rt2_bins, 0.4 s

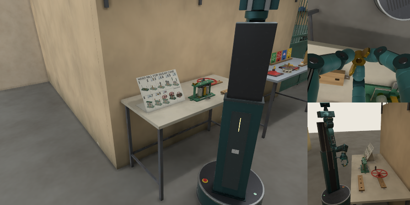R 415 13 165, 0 0 -100, -61 79 0, 14, tips 0 -15 152, 14 8 151, -12 7 151. Base. Camera -1478 42 797, 84 36 -41, 38 -92 -3

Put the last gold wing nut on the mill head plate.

0 128 128 128 128 128 128 254 128 128 128 128 128 128 128 128 128 205 134 162
